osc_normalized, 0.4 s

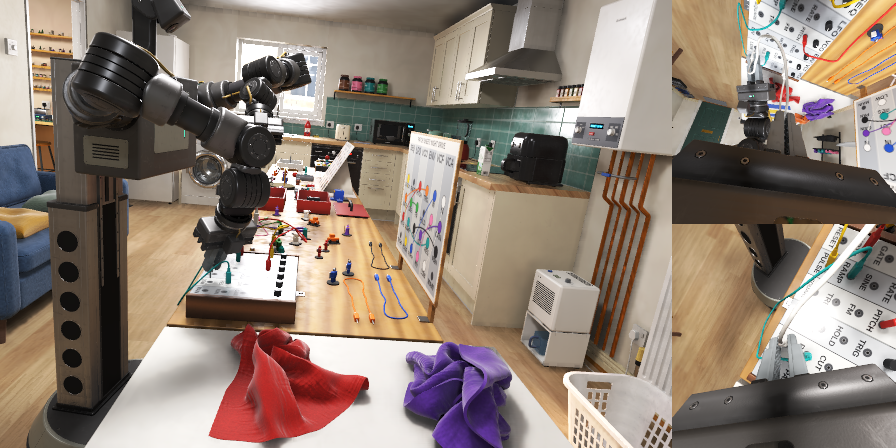R 396 -374 887, -39 32 -86, 64 77 0, 12. L 444 -210 1091, 25 -66 -71, 94 34 0, 3. Base. Camera 716 -1257 1215, -8 97 -23, 99 10 10

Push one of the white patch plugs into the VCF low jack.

[0.000, 0.000, 0.000, 0.000, 0.000, 0.000, 1.00, 0.000, 0.000, 0.000, 0.000, 0.000, 0.000, 1.00, 0.000, 0.000, 0.000]
